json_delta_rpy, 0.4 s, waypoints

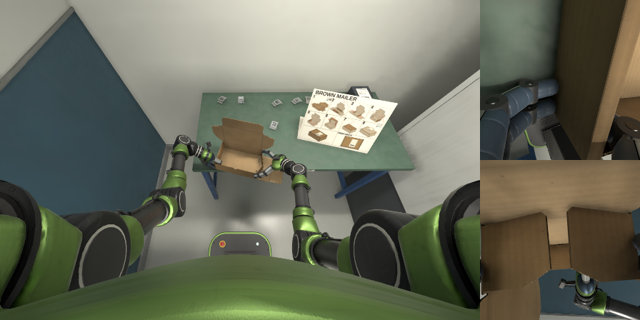R 533 -105 47, 19 83 -52, -97 23 0, 126, tips 0 -85 139, 12 78 143, -12 82 141. L 536 136 18, -3 -37 -93, -22 -90 37, 5, tips 0 12 143, 12 -10 144, -12 -11 144. Base. Head 0 62. Camera 95 0 913, 47 0 -88, 0 -100 0

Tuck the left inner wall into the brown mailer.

{"right": {"position": {"x": 0.7, "y": 0.7, "z": -0.9}, "rotation": {"roll": 0.1, "pitch": 0.1, "yaw": -0.1}, "thumb": {"thumb_x": 0.0, "thumb_y": 16.0, "thumb_z": 6.0}, "index": {"index_x": 0.0, "index_y": -20.0, "index_z": 6.0}, "middle": {"middle_x": 0.0, "middle_y": -12.5, "middle_z": 4.9}}, "left": {"position": {"x": -1.0, "y": -1.9, "z": -17.0}, "rotation": {"roll": -0.3, "pitch": 0.3, "yaw": 0.0}, "grip": 0.00, "thumb": {"thumb_x": 0.0, "thumb_y": -23.4, "thumb_z": -13.7}, "index": {"index_x": 0.0, "index_y": 16.8, "index_z": -7.7}, "middle": {"middle_x": 0.0, "middle_y": 17.3, "middle_z": -7.8}}}
